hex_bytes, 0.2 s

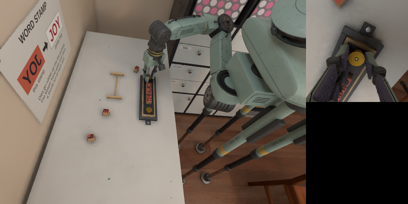R 95 610 598, 0 100 0, 88 0 47, 26. Base. Camera 658, 15 80 58, 98 -18 0

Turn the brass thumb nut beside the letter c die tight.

800800800800800800AAA800800800
